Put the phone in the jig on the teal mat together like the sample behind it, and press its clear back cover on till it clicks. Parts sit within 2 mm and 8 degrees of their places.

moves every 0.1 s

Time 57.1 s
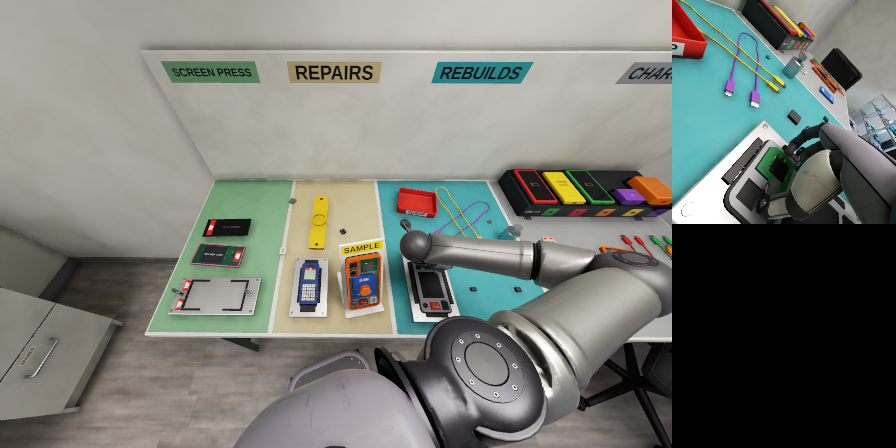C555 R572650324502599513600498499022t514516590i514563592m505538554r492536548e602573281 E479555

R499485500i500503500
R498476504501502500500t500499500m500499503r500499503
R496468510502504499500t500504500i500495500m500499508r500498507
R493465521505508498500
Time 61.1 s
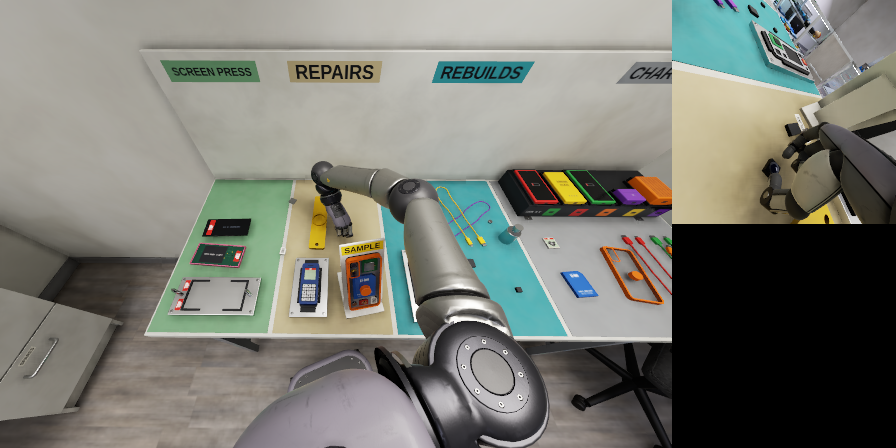C555 R509652355501600500547500412013t514522591i514557591m505536562r492534555e539580324 E479555

R500506499
R499504499
hold
hold
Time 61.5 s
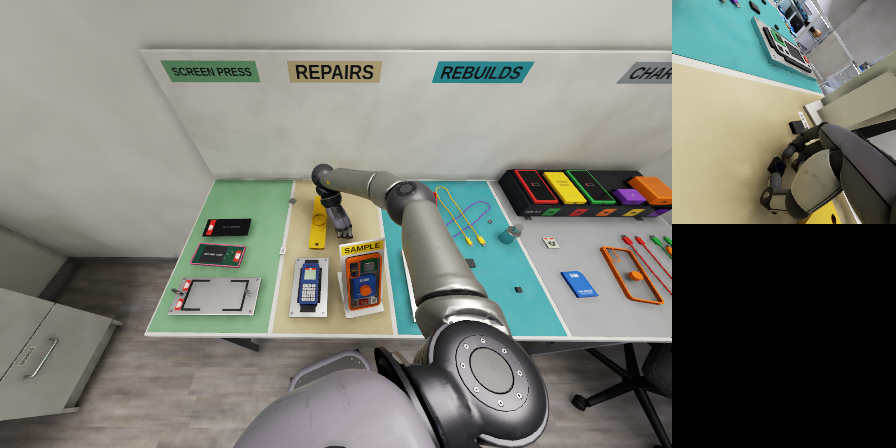C555 R509654355501600500547500412013t514522591i514557591m505536562r492534555e538581324 E479555

R500499499t500504500i500496500
Rt500505500i500495500
hold
Ri500495500
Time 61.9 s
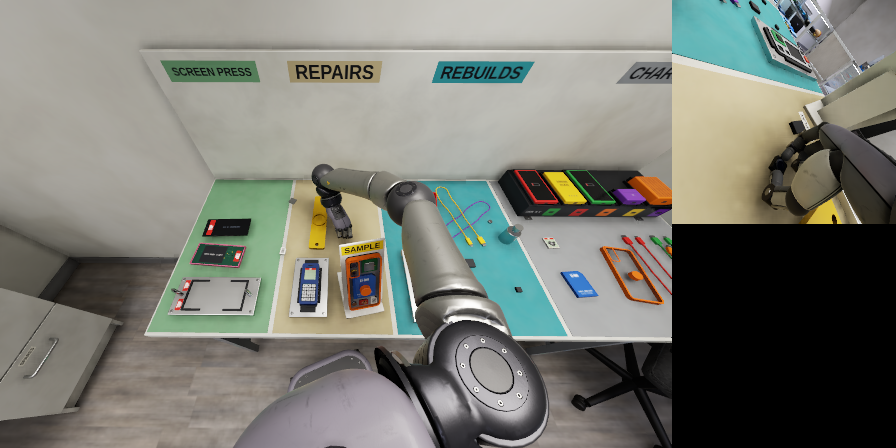C555 R509654355501600500547500412007t514526591i515553592m505536562r492534555e538581324 E479555

Ri500495500
Rt500498499i500499499
Rt500501498i500498498m500500499r500500499
Rt501502498m500500497r500500497
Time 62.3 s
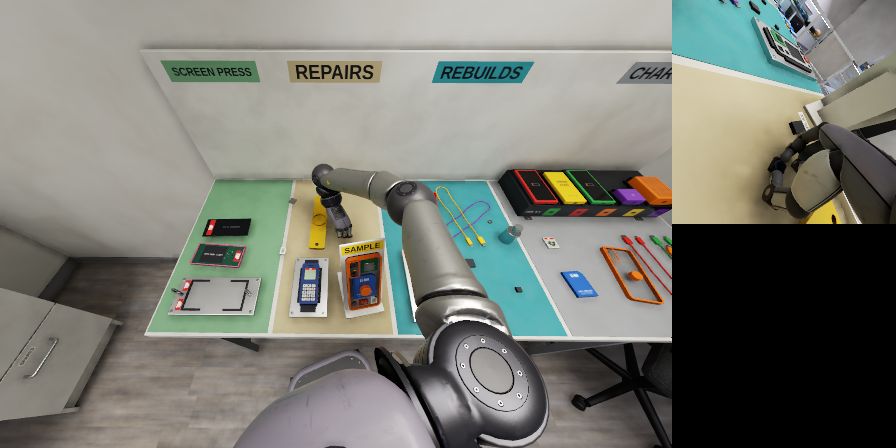C555 R509654355501600500547500412006t514525590i515551591m505536562r492534555e538581324 E479555

Rt501503499i501496499
Rm500500497
Rt500503499m500500497r500500498
Rr500500498
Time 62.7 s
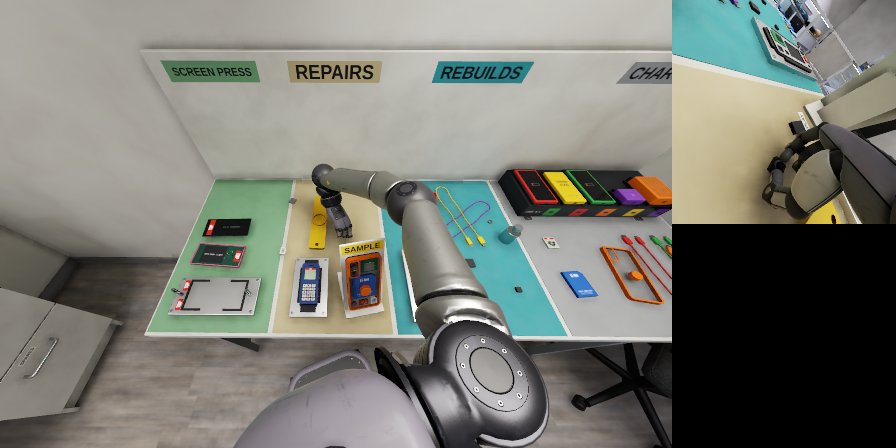C555 R509654355501600500547500412006t515525590i515551591m506537558r492534552e538581324 E479555

Rm500500497r500500498
Rr500500498
hold
R499496499
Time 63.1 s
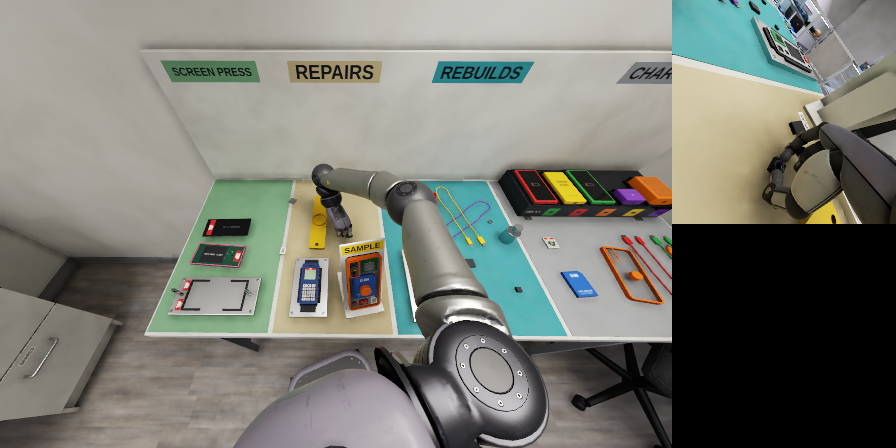C555 R509654355501600500547500412006t515525590i516551591m506537555r492534549e538581324 E479555

R500489499m500501499r500501499
R503480499501501501500
R509471499503503501500
R521467500508505502500
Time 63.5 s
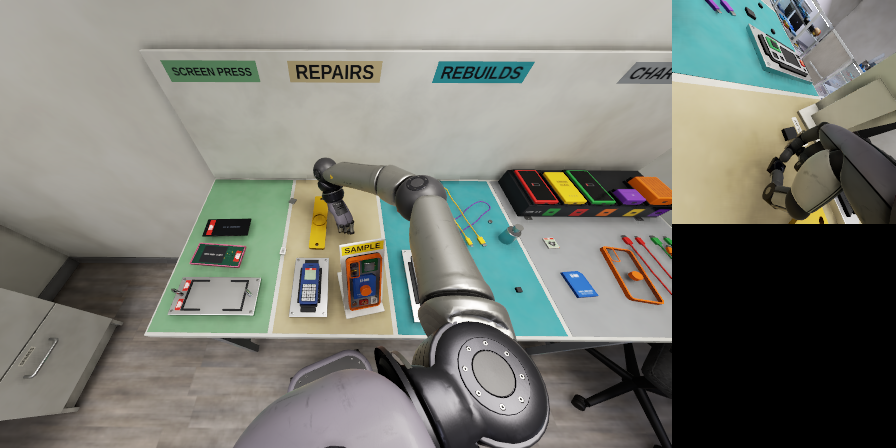C555 R511647355500600502545502411006t514525590i516551592m505538554r492535549e542578324 E479555

R535469500515508503500
R549476498522510504500
R559485494527513504500
R564492487525516503500
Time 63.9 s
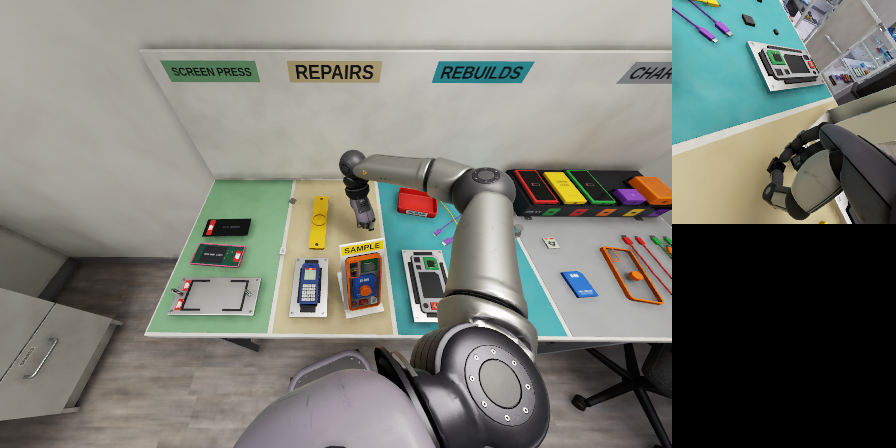C555 R527640356498596528533527410006t514525590i516551592m505538554r492535549e565569319 E479555

R567497478517518501500
R565498469502519500500
R559499461486518501500
R550499457476516502500
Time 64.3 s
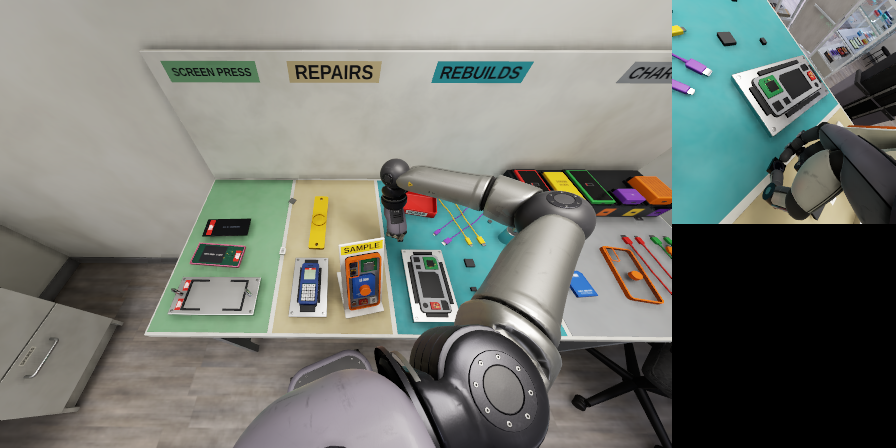C555 R546639347503595532516531406006t514525590i516551592m505538554r492535549e586568305 E479555

R541501455473514504500
R533504458476511504500
R526509461482509503500
R518513470489506502500
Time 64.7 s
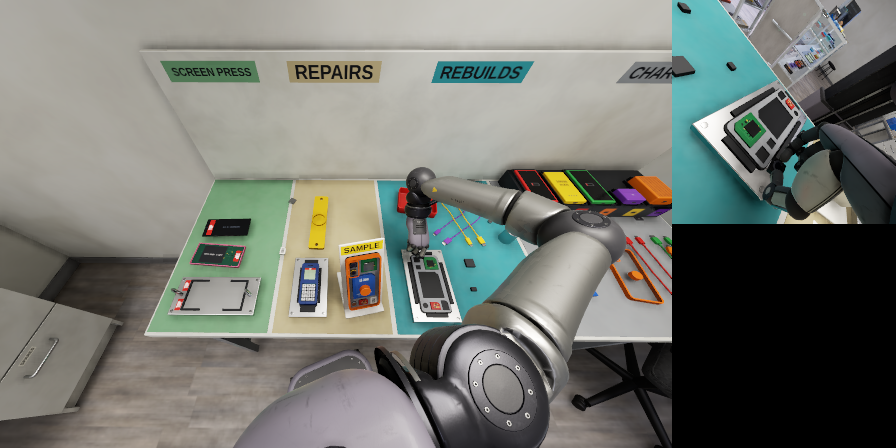C555 R560641331501600503500503400006t514525590i516551592m505538554r492535549e593570297 E479555

R510516481495504501500t500504499i500495498r500501499
R504514490
hold
R500503499
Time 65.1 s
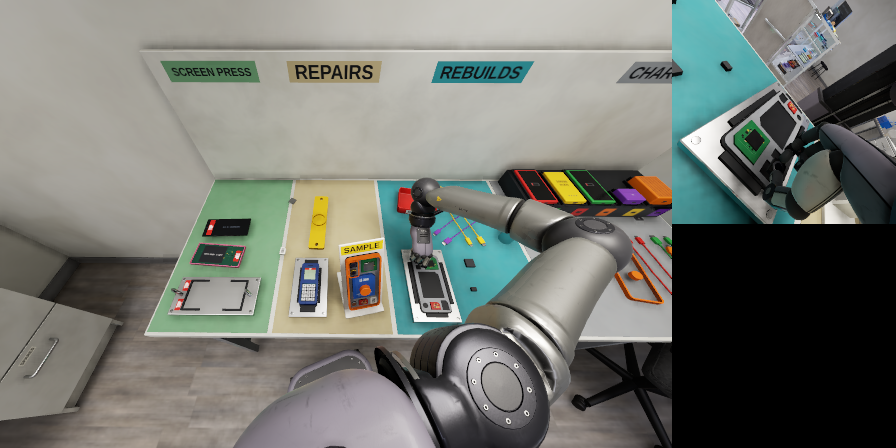C555 R562645327500600500497500400006t514525591i515550592m505538554r492536548e594572294 E479555

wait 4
R499500500
hold
hold
hold
R498501499501501494500
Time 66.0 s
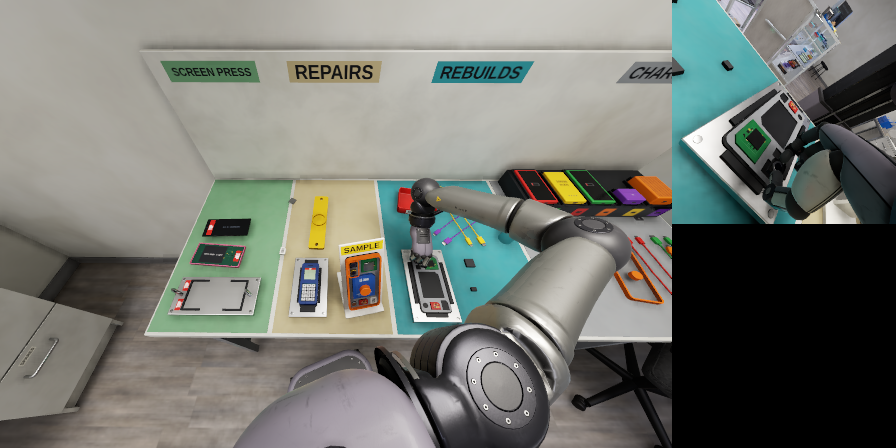C555 R562646327500600500497500400006t514525591i515550592m505538554r492536548e594572294 E479555

R498503499502501488500
R497505498503501484500
R498506498503501484500
R499505498502501488500
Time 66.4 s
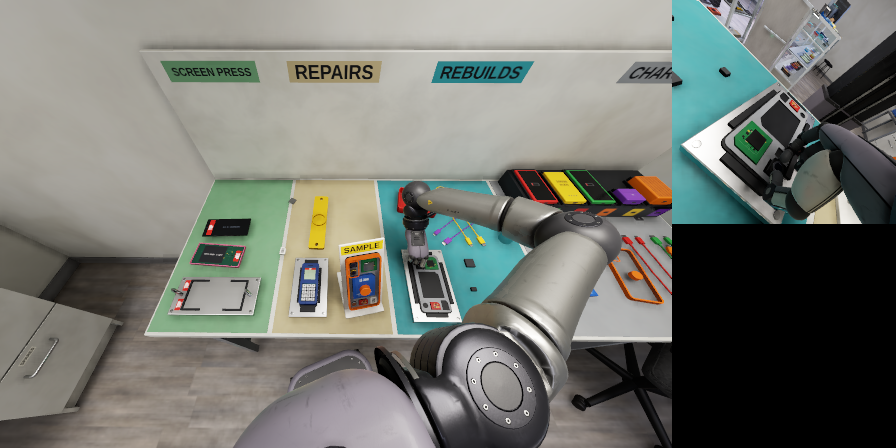C555 R562647327515599502496503400006t514525591i515550592m505538554r492536548e592572297 E479555

R500504499
R499503499
R498501499
R498500500
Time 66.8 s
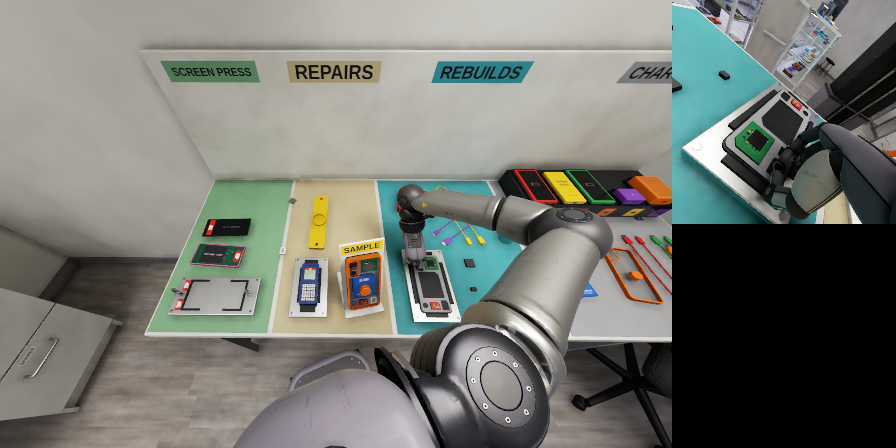C555 R562649327521598503496504400006t514525591i515550592m505538554r492536548e591572299 E479555

R498500501
R500500501
hold
R500500499
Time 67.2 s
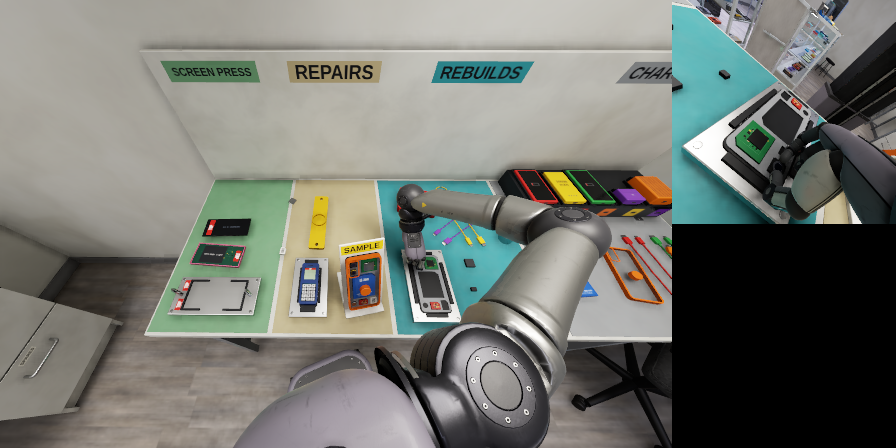C555 R562649327521598503496504400006t514525591i515550592m505538554r492536548e591572299 E479555

hold
R499501499
hold
hold
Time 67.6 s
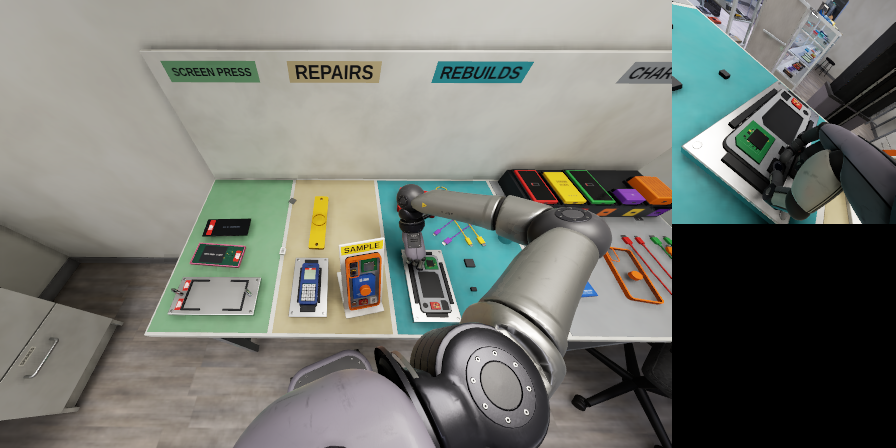C555 R562649327521598503496504400006t514525591i515550591m505538554r492536548e591572299 E479555

R499500499t501504499i501497499
Rt500501500i500499500
R500499499t500499500i500501500
R500498499t500498500i500502500
R499492500t500497500i500504500
R498485501501501500500t500499500i499504500m500499503r500499502
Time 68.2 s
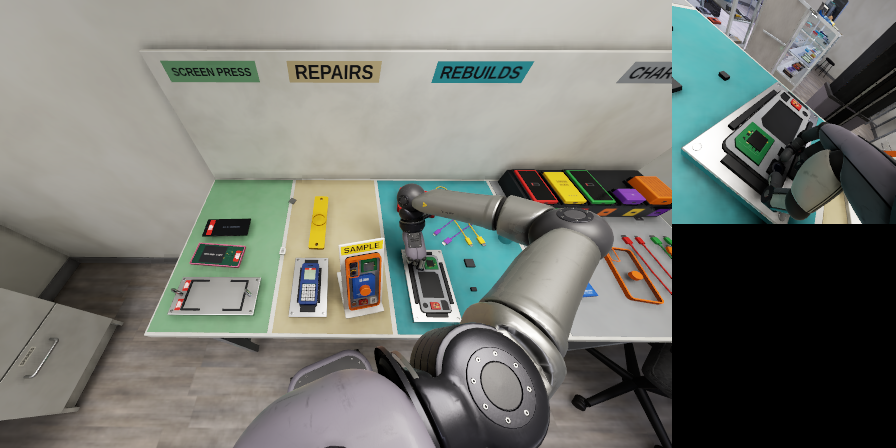C555 R562648327521598503496504400010t514522591i515553592m505538554r492536548e591572299 E479555

R494479507505507502500i499503500m500500505r500499504
R490477514510515504500t500498500i499505500m500500505r500499504
R485480521517523507500t499496500i499506500m500500505r500499505
R483485525521530509500r500499504
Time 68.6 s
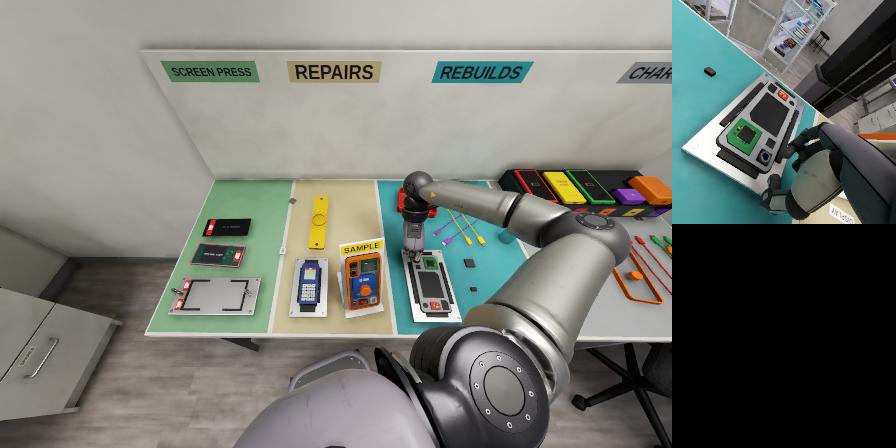C555 R559642331518598510482513403014t514521591i514558592m505537560r492535552e593570296 E479555

R481490526523534512500t500498500
R481494526523536515500
R482496526521538517500
R482496527518539518500
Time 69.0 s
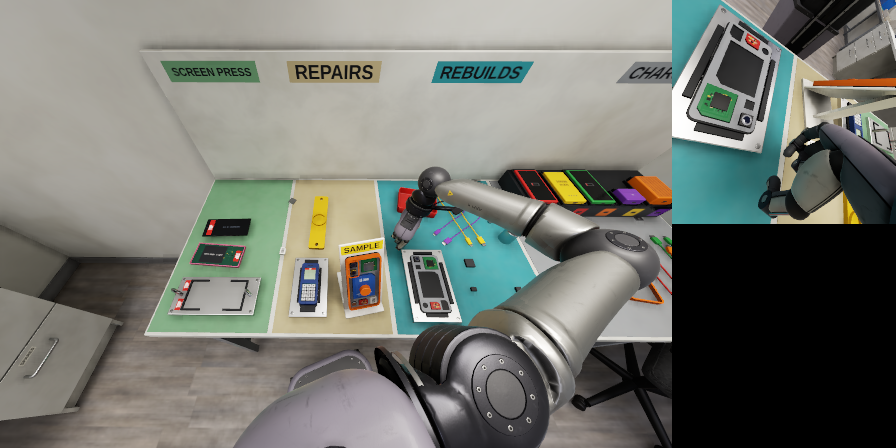C555 R553639341512595530442531425017t514519591i514560592m505537562r492534555e598571288 E479555

R482496528514539519500
R481496528511539520500m500500501
R481496528509540521500
R480496529508540522500
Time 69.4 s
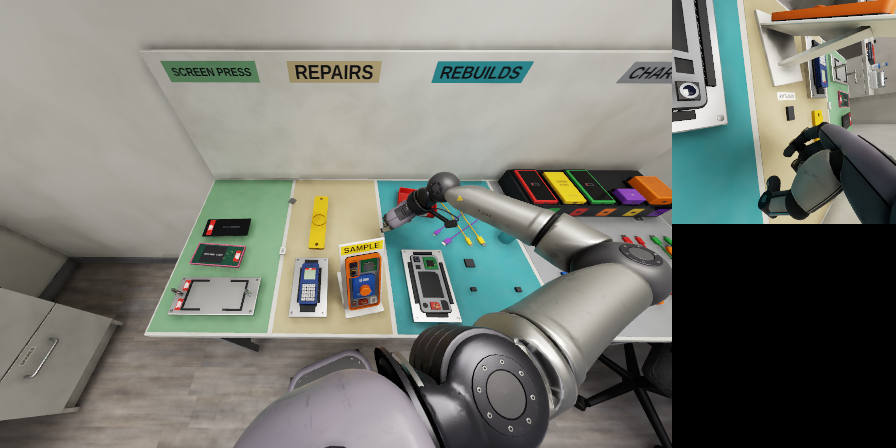C555 R546638352507591540407520470017t514519591i514560592m505537563r492534555e600572284 E479555

R480497530507538522500
R479497530508536522500
R479497530508532520500
R481497528508527518500
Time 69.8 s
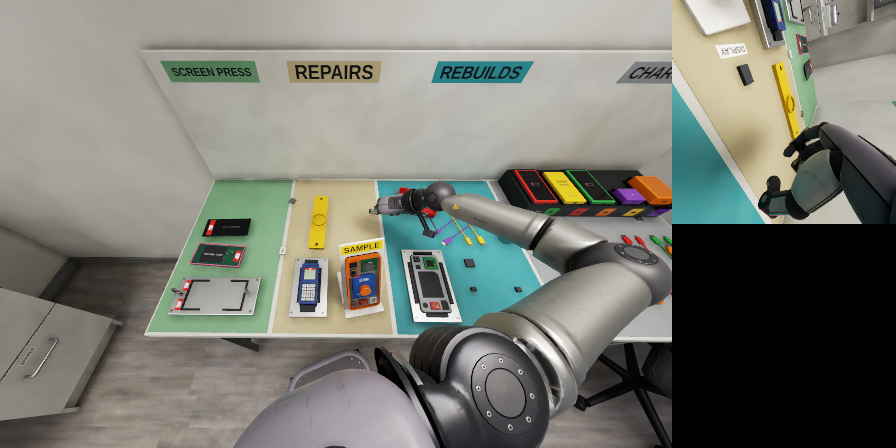C555 R540637363502589546401496512017t514519591i514560592m505537563r492534555e600573284 E479555

R486497519506518512500
R492498510503509507500
hold
hold
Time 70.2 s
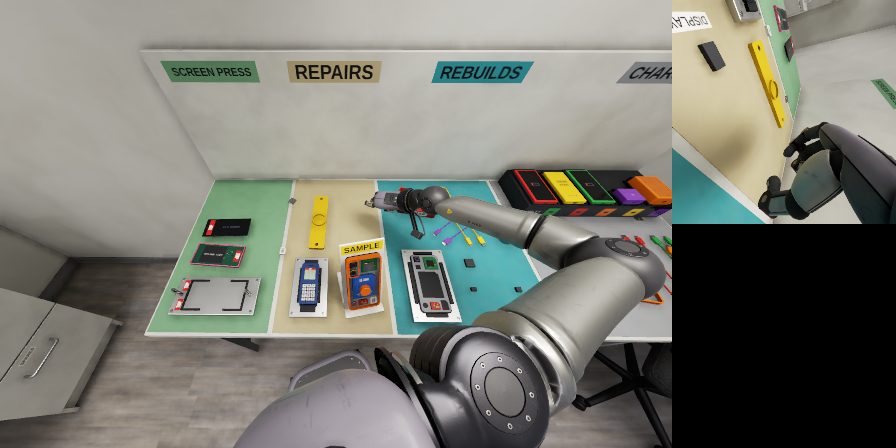C555 R537636367500587549403487523017t514519591i514560592m505537563r492534555e599573286 E479555

hold
hold
B501500504
B503498515
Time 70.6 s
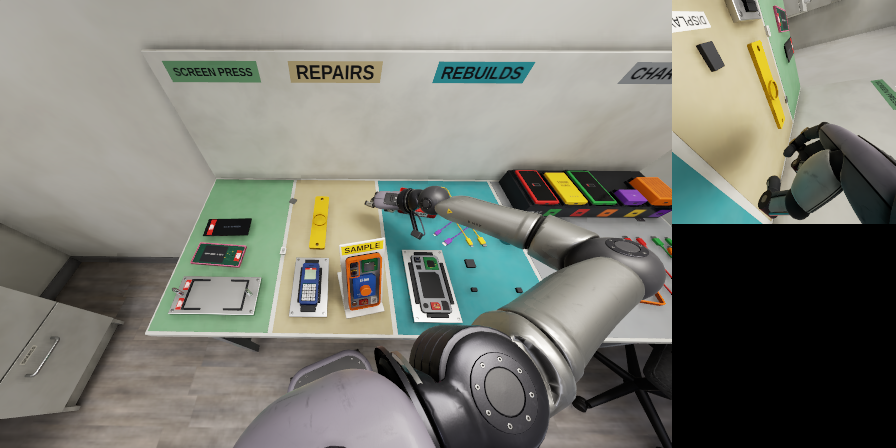C555 R537636367500587549403487523017t514519591i514560592m505537563r492534555e599573285 E479555

B507496531
B510495546
B513495558
B514494566
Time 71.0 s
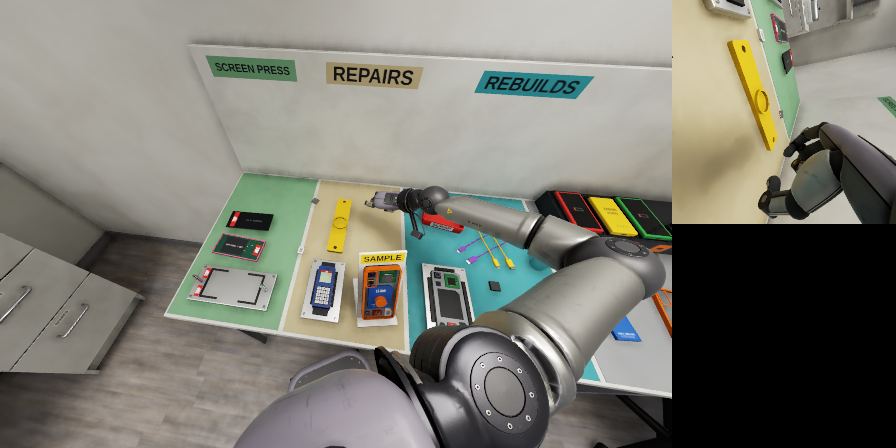C555 R537636367500587549403487523017t514519591i514560592m505537563r492534555e599573286 E479555

B515493569
B515493568
B514494562
B511495552
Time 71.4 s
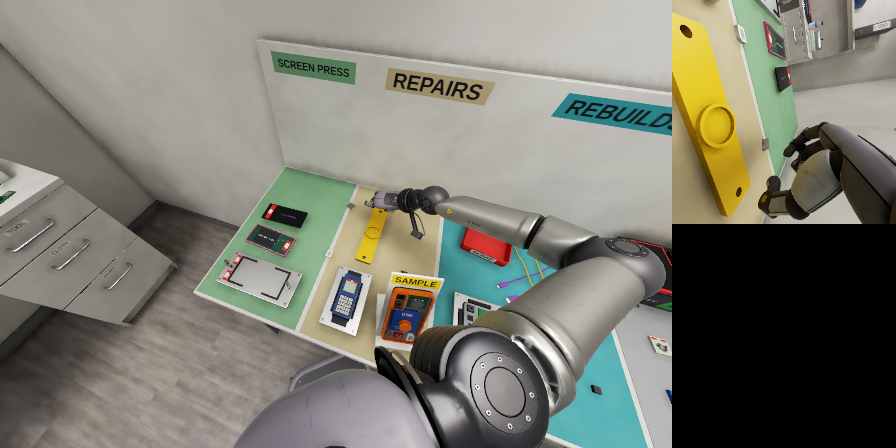C555 R537637367500587549403487523017t514519591i514560592m505537563r492534555e600573283 E479555

B508496539
B505498524
hold
hold
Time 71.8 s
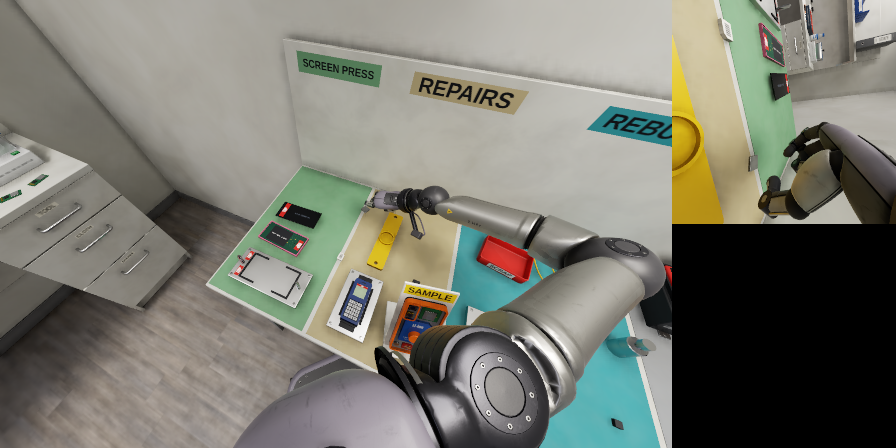C555 R537637367500587549403488523017t514519591i514560592m505537563r492534555e599573285 E479555

R499499498
hold
hold
hold
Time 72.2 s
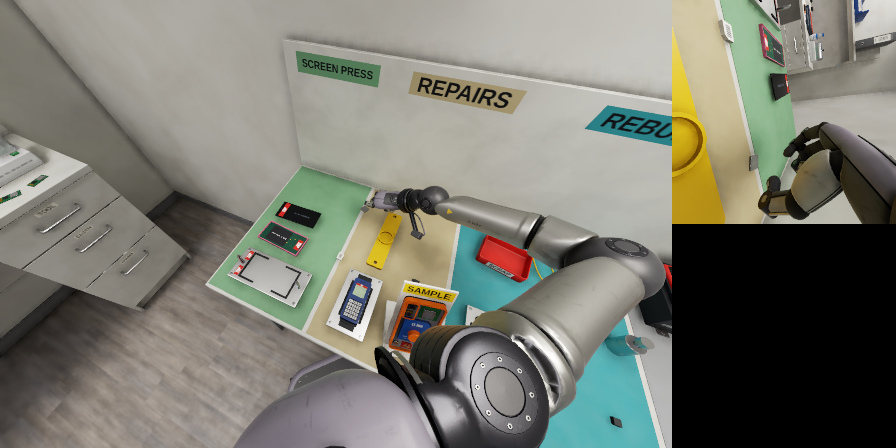C555 R537637367500587549403487523017t514519591i514560592m505537563r492534555e599573286 E479555

hold
R496504506493507503500
R492509513486514507500
R488510520480521509500
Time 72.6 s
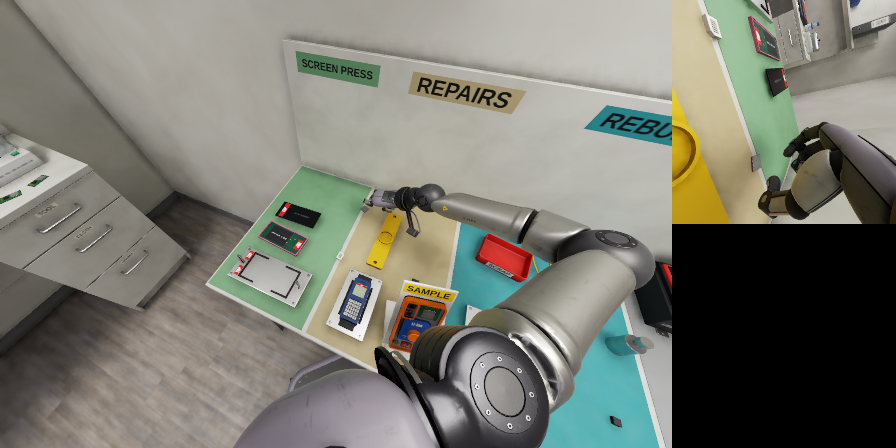C555 R536638369500590544406486530017t514519591i514560592m505537563r492534555e598572289 E479555

R486508524478525509500
R486507525477527507500
R486507524477527505500
R488511521478525504500
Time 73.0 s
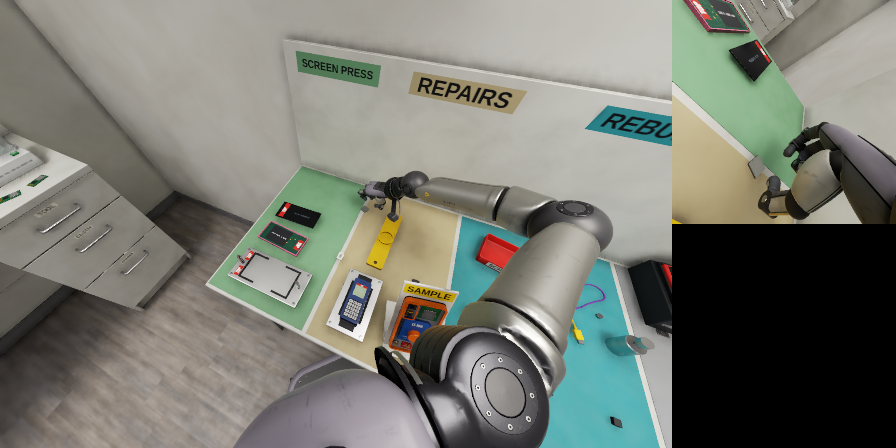C555 R531642377501599515422491562017t514519591i514560592m505537563r492534555e590569300 E479555

R489515518481522502500e467490531
R493517512487516501500e470488526
R496515507e479491517
R499511502e489495508
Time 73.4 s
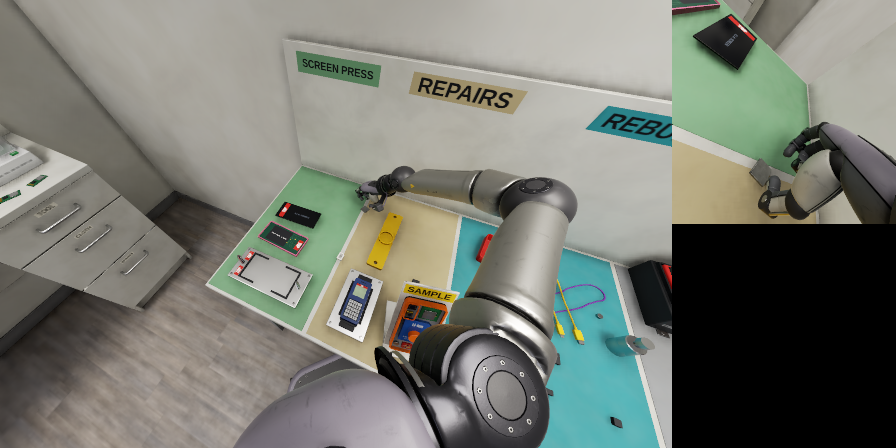C555 R529647380500600500434500576017t514519591i514560592m505537563r492534555e580566309 E479555

hold
R500502499
hold
hold
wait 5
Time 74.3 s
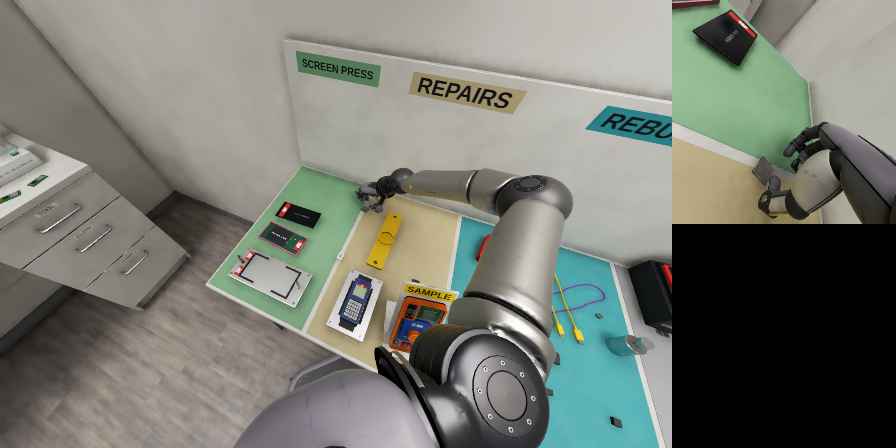C555 R529649380500600500435500576017t514519591i514560592m505537563r492534555e579566310 E479555

R499505498
R498510497
R498514497
R498513499
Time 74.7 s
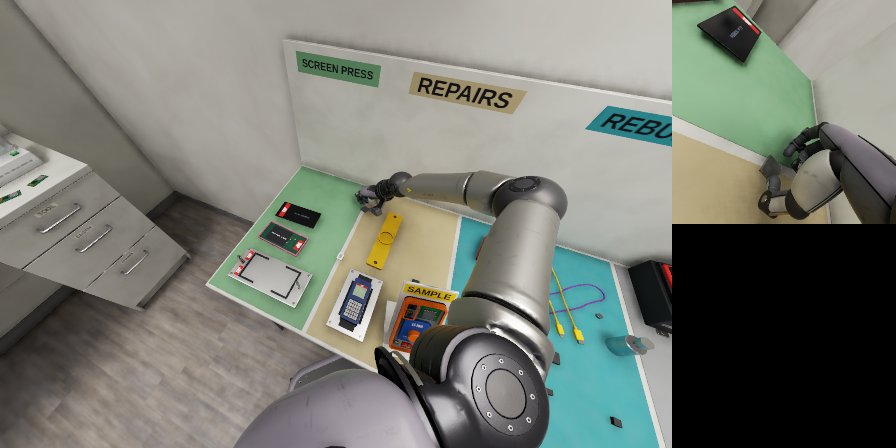C555 R529652380500600500435500576017t514519591i514560592m505537563r492534555e578567311 E479555

R499510499
R499507499
hold
R499501499
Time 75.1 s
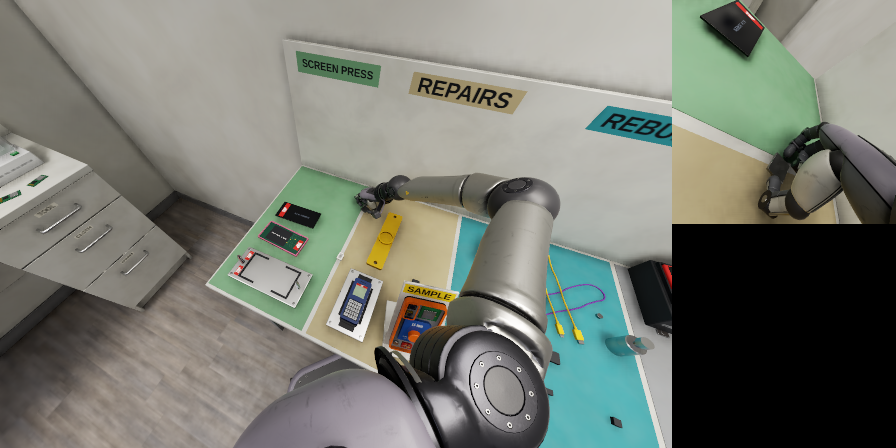C555 R529655380500600500435500576017t514519591i514560592m505537563r492534555e577568312 E479555

hold
Rt500504500i500496500
Rt501505500i501495500
Rt500505500
Ri500495500
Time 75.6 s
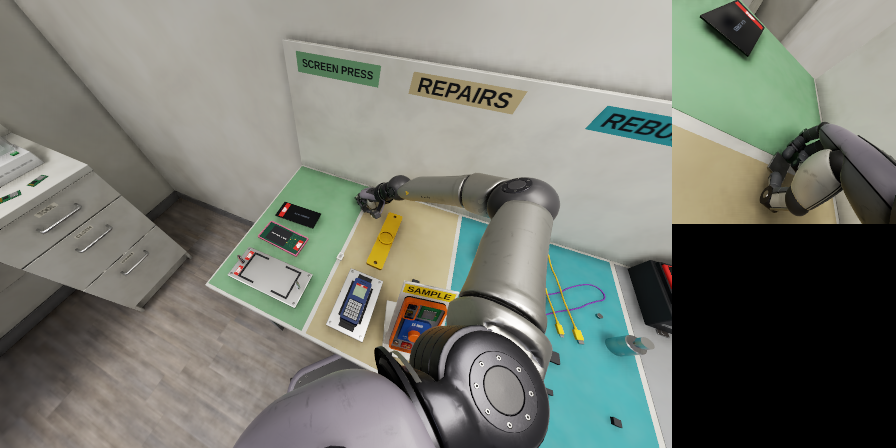C555 R529655380500600500435500576011t514523591i515556592m505537563r492534555e577568312 E479555

Rt500500499i500497500
Rt500499499i500498499m500500499
Rt500501498i500497498m500500497r500500498
Rt500502499
